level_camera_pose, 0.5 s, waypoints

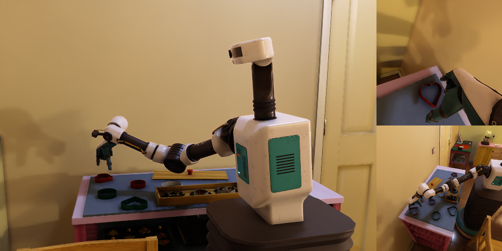R -390 445 1609, 0 100 -1, -68 1 73, 63, tips 15 -6 124, 15 100 126, 6 44 74, -10 40 66, -22 39 60. Base. Camera 532, 0 16 99, 100 0 0
R403611652500600499432501573063t500500500i500500500m500500500r500500500l500500500 B500500500

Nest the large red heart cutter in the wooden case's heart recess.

R401619659500600500439500579063t500499500m500500499
